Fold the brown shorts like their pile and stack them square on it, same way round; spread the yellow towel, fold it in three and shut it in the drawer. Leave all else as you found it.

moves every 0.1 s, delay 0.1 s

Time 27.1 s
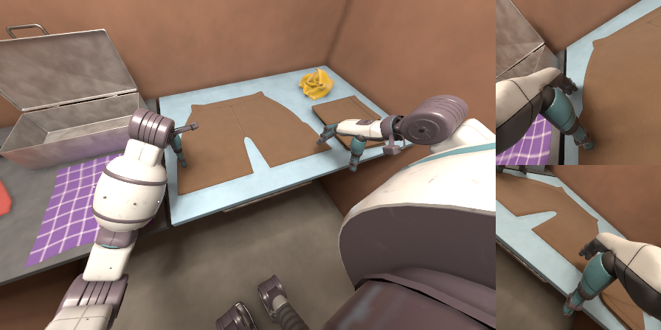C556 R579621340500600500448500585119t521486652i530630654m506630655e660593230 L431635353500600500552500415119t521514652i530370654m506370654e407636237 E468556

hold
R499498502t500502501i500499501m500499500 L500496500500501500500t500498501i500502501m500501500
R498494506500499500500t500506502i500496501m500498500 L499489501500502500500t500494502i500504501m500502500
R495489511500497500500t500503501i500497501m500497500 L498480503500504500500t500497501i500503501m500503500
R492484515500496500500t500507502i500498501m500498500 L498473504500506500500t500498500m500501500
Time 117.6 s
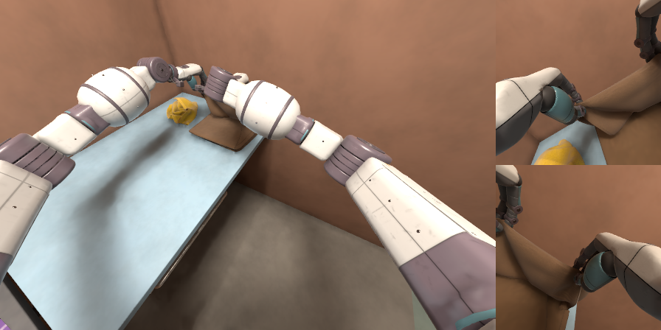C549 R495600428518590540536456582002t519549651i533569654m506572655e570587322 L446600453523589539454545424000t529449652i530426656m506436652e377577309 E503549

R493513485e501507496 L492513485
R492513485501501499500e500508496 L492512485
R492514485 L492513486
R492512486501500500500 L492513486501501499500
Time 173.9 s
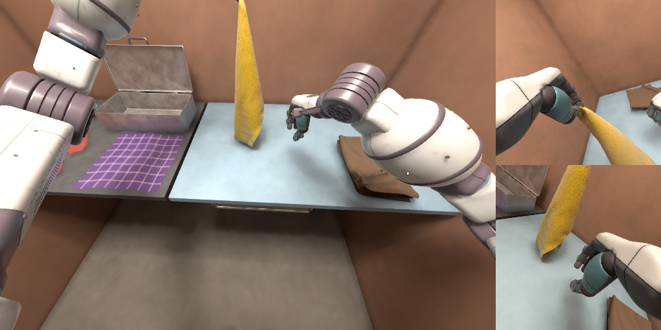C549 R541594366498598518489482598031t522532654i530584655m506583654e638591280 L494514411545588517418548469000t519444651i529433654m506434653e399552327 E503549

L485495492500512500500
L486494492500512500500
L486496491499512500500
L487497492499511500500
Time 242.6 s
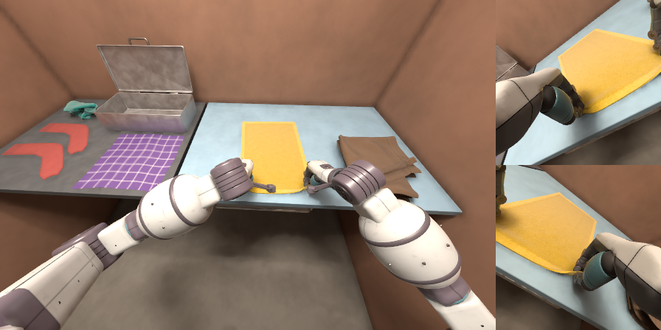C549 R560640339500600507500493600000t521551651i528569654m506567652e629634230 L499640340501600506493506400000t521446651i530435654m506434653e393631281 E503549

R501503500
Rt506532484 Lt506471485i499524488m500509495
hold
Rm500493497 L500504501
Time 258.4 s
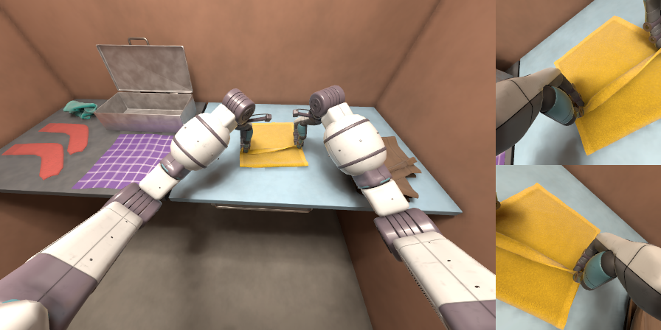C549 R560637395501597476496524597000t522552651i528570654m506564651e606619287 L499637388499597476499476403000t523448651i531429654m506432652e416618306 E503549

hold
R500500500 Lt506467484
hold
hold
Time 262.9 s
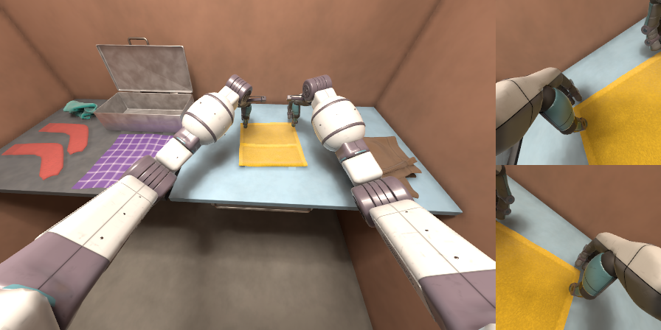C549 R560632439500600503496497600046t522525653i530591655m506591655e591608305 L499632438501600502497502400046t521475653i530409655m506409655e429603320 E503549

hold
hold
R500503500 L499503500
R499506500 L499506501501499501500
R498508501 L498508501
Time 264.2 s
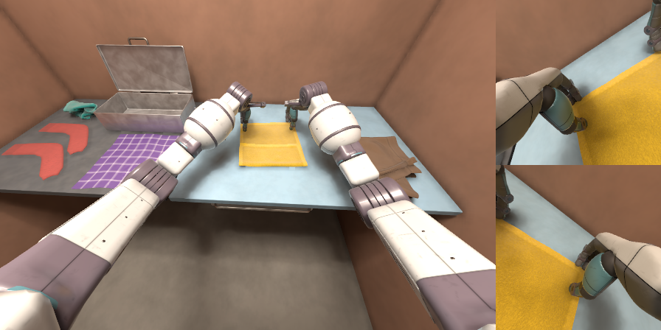C549 R558639440500600503496497600046t522525653i530591655m506591655e590609305 L497639438500600504500504400046t521475653i530409655m506409655e430606318 E503549

hold
R500501500 L500501500
R500502500500501500500 L500502500
R500503500 L500503500
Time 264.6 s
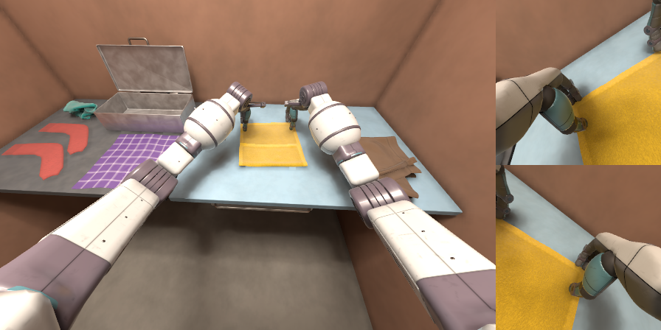C549 R559639440500600503496497600046t522525653i530591655m506591655e590609305 L497639439500600504500504400046t521475653i530409655m506409655e430606318 E503549

R500503500 L500503500
R500504500 L500504501
R500504501
R500504501
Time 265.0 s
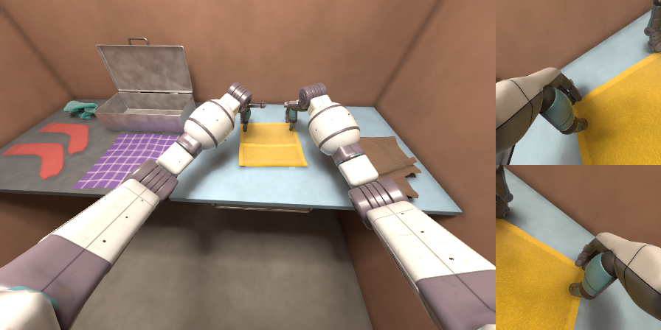C549 R558640440500600503497497600046t522525653i530591655m506591655e590609305 L497639439500600504500504400046t521475653i530409655m506409655e430606319 E503549

R500504501 L500504500
R500505500t500502500i500498500m500498500 Lt500498500i499502500m500502500
Rt500506499i500496499m500498499 L500504500t500496500
Rt501513498i500491498m500495499 L500505499t501488498i500507499m500504499
R501504499t502524495i500485497m500492498 Lt502477495i500514497m500508498
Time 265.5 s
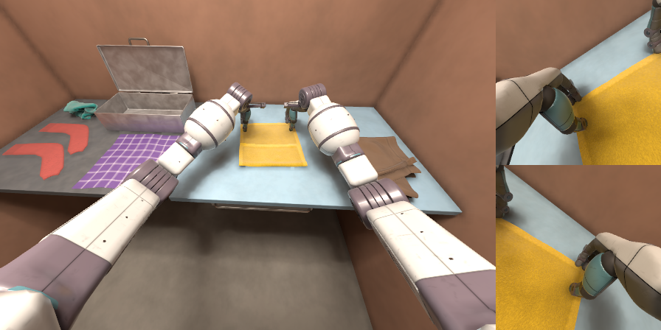C549 R558640440500600503497497600043t521526653i530589655m506590654e589610305 L498639439500600504500504400044t521474653i530410655m506410655e430606319 E503549

R501504499t503531491i500480495m500489497 L500504499t503468490i500521494m500512496
R501504499t503528491i500481495m500489497 Lt503473491i500518495m500511497
R500502499t501515495i500488497m500492499 L500502499t502485495m500508498
R500502498t500507498i500492498 L500501499t501493498i500506499m500504500
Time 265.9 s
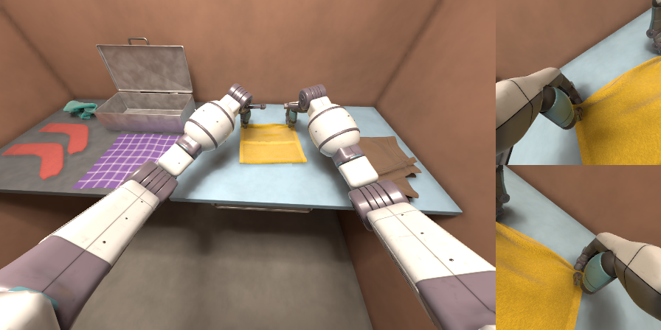C549 R559641439500600503497497600004t523551647i530574651m506579651e590610304 L498640438500600504500504400005t523449647i530426651m506421651e429607318 E503549

R500503498t500503500i500494499m500498501 L500502498t500495499i499506499m500502501
R501503498t500500501i500495500m500499501 L500503498t500498500i499505500
R501504498t499498502i500497500m500500501 L499504499t500499501i500504500m500501501
Rt499496502i500497500m500500501 L499504499t500500501
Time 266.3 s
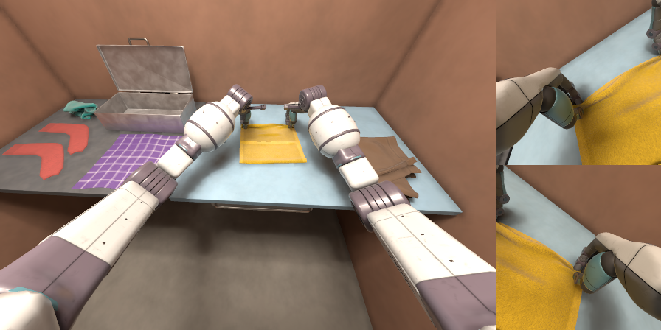C549 R558641439500600504497496600003t523551649i530574653m506575652e590611304 L498640437500600504500504400003t523449648i529426652m506425652e429607318 E503549

R501505498 L499505499t500498500i500505499m500502500
Rm500499501 L500505498t500496500i500506499m500502500
R501505498t500501500i500496499m500498500 L500505498t500494498i500508498m500503500
R501505498t501508498i500492498m500496499 Lt501485494i500514495m500506498
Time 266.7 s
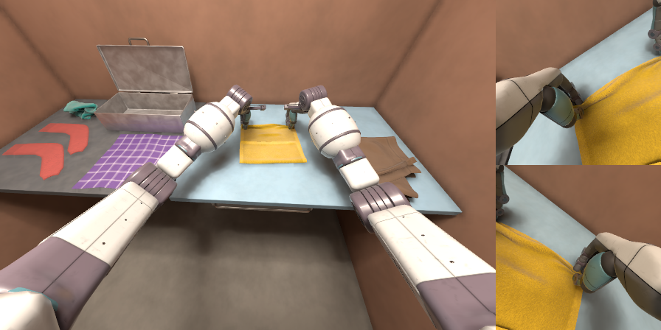C549 R558641438500600504497496600005t522548650i530573653m506575653e591611303 L498640437500600505500505400003t523449650i530426653m506426652e429608317 E503549

R501506498t502517494i499487496m500493498 L500506498t502480492i499517494m500508498
R501505498t503525489i499480492m500491496 L500505498t502476489i499520492m501508497
R501505498t503526488i499479492m500491497 L500505498t503475488i499521492m501508497
Rt503527487i500478491m501492497 Lt503474487i500523491m501508496
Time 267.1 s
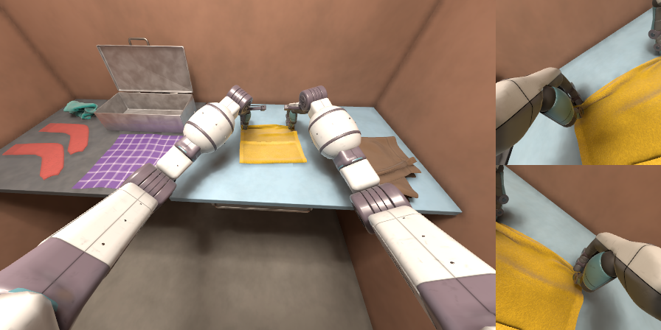C549 R558641438500600504497496600000t522551650i529572653m506570652e591612303 L498640436500600505500505400000t523448650i529427653m506429652e428608317 E503549

R501505498t504528487i500477491 L500505498
Ri500476490m501492497 Lt503473487m500509497
R501506498t504529487 L500506498i498523491
Rt505529486i503475490m500491497 Lt502472487
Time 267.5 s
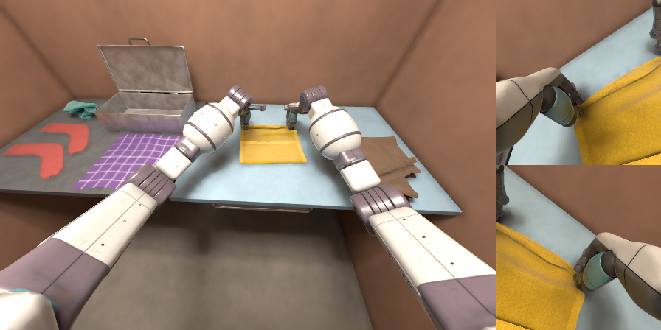C549 R558641437500600504497496600000t520551650i525571654m506568652e592613302 L498640435500600505500505400000t524448650i531428654m506430652e428609317 E503549

R503505500t506530486 L500505500i498524490m500509496
Lt503471486m501509496
Rt506531485i504475489m501491496 Li500525490m501510496
Rt506532485m501490496
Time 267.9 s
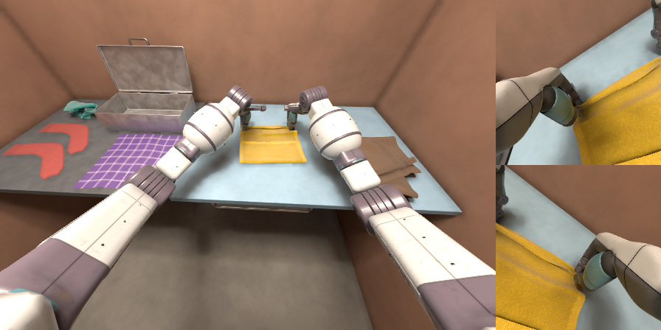C549 R558641437500600504497496600000t520551651i525571654m506568653e592613302 L498640435500600505500505400000t523448650i529428654m505431652e428609317 E503549

Ri500475489 Lt503470486
Rt502532485i492478490
Rm500491496 Lt502469485m501510495
Li495524489
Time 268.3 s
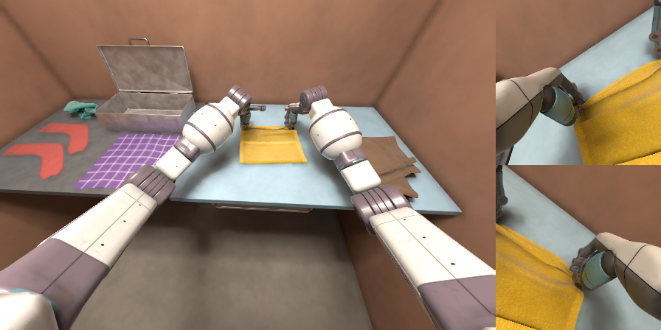C549 R559641437500600504497496600000t524552651i538567654m506566653e592613302 L497640435500600505500505400000t525448651i534429654m506432653e428609317 E503549

R501504500t502533484i491478490m500490495 L501504500
R501502499 L501502499t501469485
R501498498500500500500i493477489 L501499498
R501494497t505533484i496474488 L501495497
R501490496 L501490496
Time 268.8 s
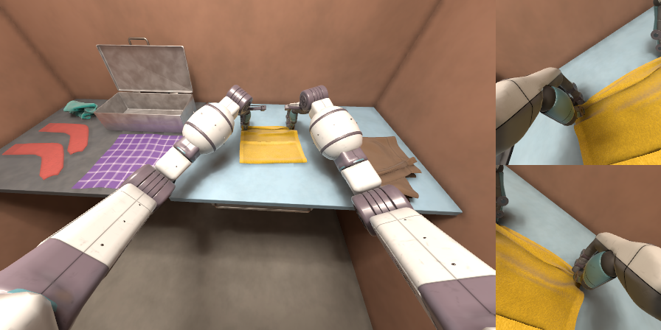C549 R559640436500600504497496600000t522553651i530569655m505566653e592613301 L497639434500600504500504400000t525448651i534429654m507432653e427609316 E503549

R501487496501499500500m502489495 L500487496
R500487496 L500488496
R500489496i497475488 L500491497500500501500
R500492497t504529485m500494497 L500493498
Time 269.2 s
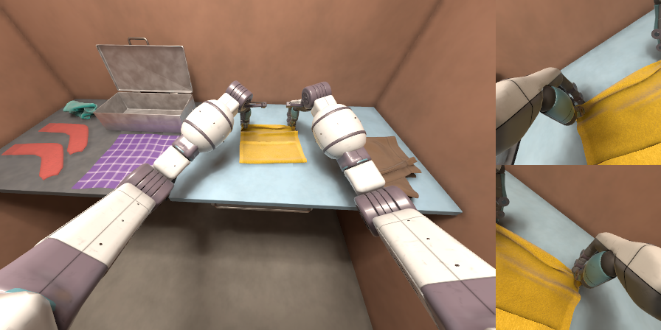C549 R559635434500600505496495600000t523557650i532567654m506560651e594612301 L498635432500600504500504400000t525448651i534429654m507432653e426608316 E503549

R500495498 L500495499
R501498499 L500498499
hold
hold
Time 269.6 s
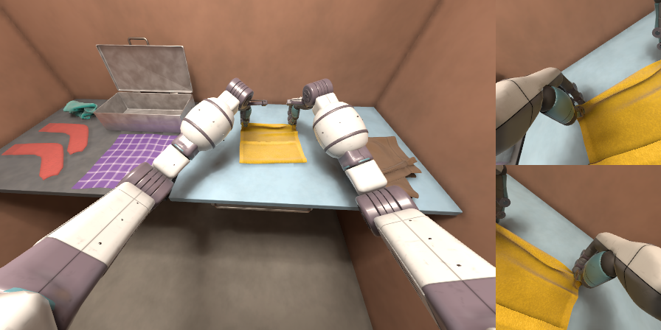C549 R559632433500600505496495600000t522557651i530567655m506560651e594612301 L498632432499600504500504400000t525448651i534429654m507432653e426607317 E503549

Ri498474487
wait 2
R500498499 L500498499
R500496497 L500496497501500500500
R500493495501500500500 L500492495
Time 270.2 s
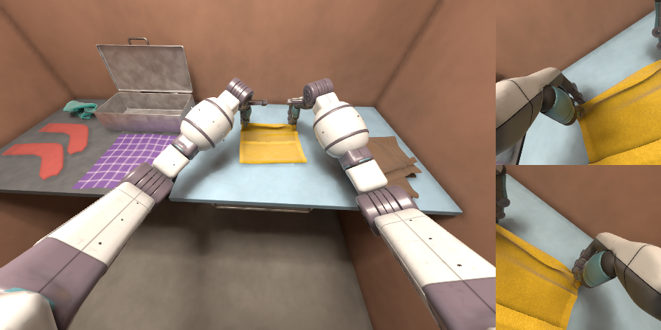C549 R559632433500600505496495600000t522557650i531567654m506560651e595612301 L498632431499600504500504400000t525448651i534429654m507432653e426607317 E503549

R500491493 L500491493501500499500
R500488492501500500500 L500488492501500499500
R500487491501500500500 L500488491501500500500
R500489489502501500500 L501488490502500500500
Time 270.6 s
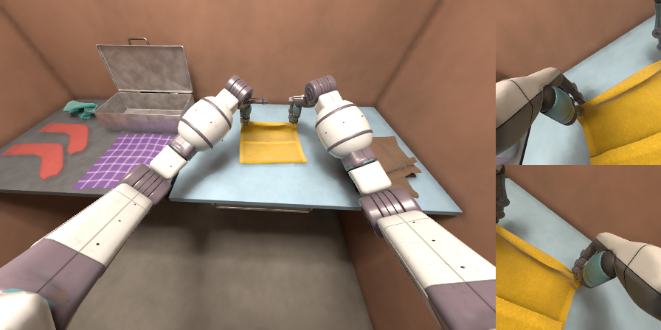C549 R559627430500600506496494600000t522557650i531567654m506560651e596612299 L498628429500600506500506400000t525448651i534429654m507432653e424608316 E503549

R501490489 L501490489
R501492488501500500500i497474488 L501492488501500500500
R501492488502500500500 L500492488502500500500e491501497
R501495486502500500500 L500494487502500500500
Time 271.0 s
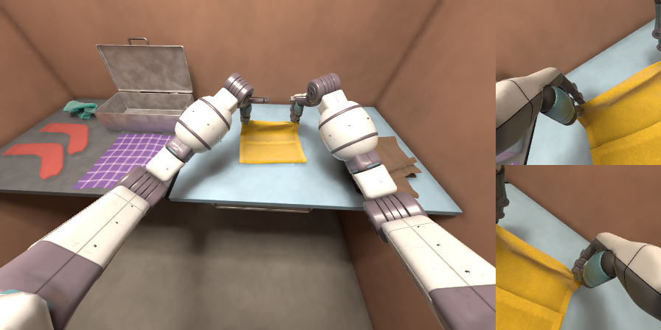C549 R559623425500600509496491600000t522557651i531567655m506560651e599614297 L498623424500600509500509400000t525448651i534429654m507432653e422609315 E503549

R500495486502500500500t504530484m501494497 L500494486502500500500
R500495485502500500500 L501495485502500500500
R501495484502500500500i497474487 L501496485503500500500
R501496484502500500500 L501496485503500500500
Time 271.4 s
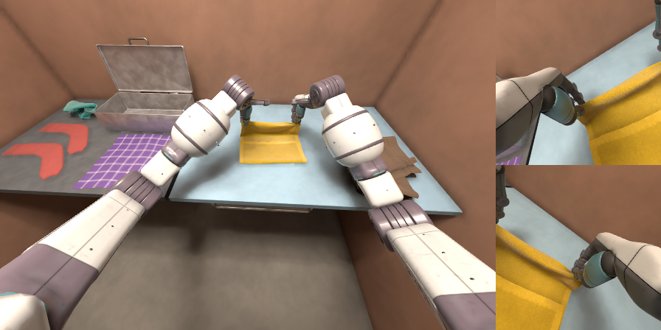C549 R559621419500599513497487599000t522557651i531567655m506560651e602617292 L498621418500599513501513401000t525448651i534429655m507432653e418611312 E503549

R500497484503500500500 L500496484502500500500
R500498484 L500498484502500500500
R501499484502500500500 L500499485502500500500
R501499485503500500500 L501500485502500500500m500511495
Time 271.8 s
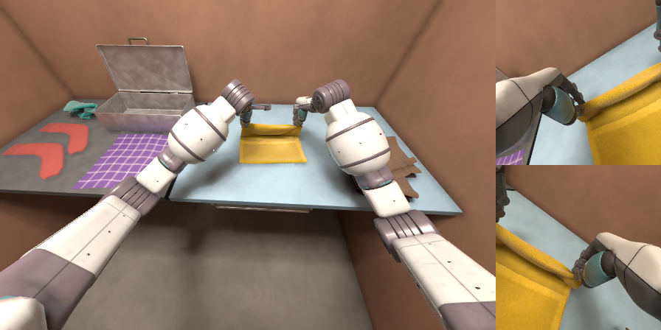C549 R559619413500599516497484599000t522557651i531567655m506560651e606620287 L498620412500599517500517401000t525448651i534429655m507432653e415614309 E503549

R500503484503500500500 L501502485503500500500
R500504484502500500500e510507485 L501504485503500500500e491506492
R501505484502500500500 L500504485503500500500
R501506485503500501500 L501506485502500501500i495525489
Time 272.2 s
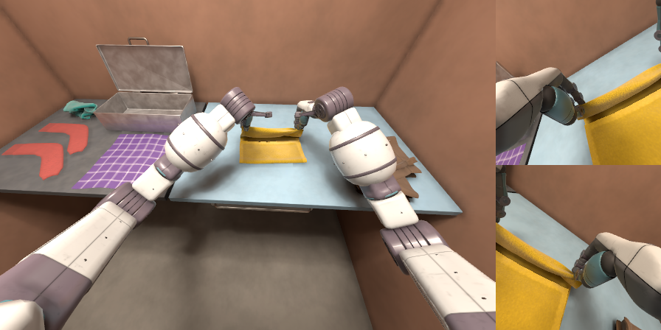C549 R560620406500598521497479598000t522557651i531567655m506560651e609623281 L498620406501598521501521402000t525448651i534429655m506432653e412617306 E503549

R500508485503500501500 L501508485502500500500
R501508485503500500500 L501507486503500500500t502469485
R501508486 L500508486503500500500i502527488
R501509486502500500500 L500509487503500500500
